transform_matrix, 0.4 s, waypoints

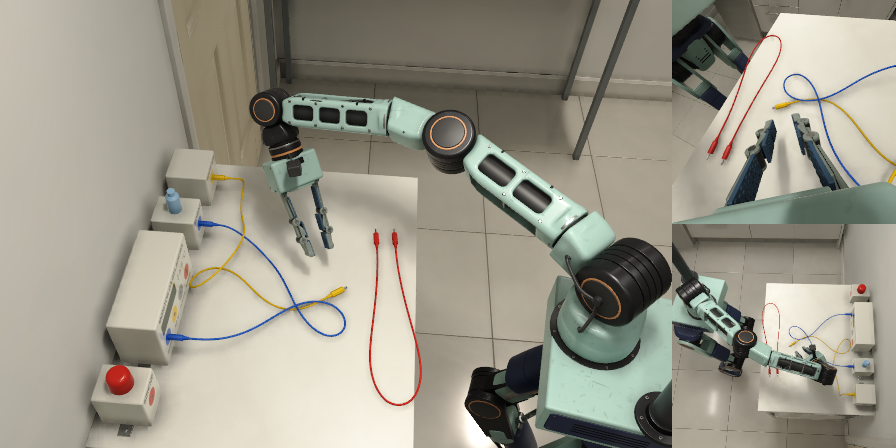R 557 -106 85, -45 46 -77, 70 71 1, 31. Base. Camera 295 728 1184, 17 -62 -77, -96 -27 1
matrix: -0.551 0.705 -0.447 0.557 0.537 0.709 0.456 -0.106 0.639 0.011 -0.769 0.085; gripper: 0.031
base: 0.000 0.000 0.000

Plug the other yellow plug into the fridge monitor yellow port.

matrix: -0.730 0.326 -0.601 0.541 0.250 0.945 0.209 -0.084 0.636 0.002 -0.772 0.083
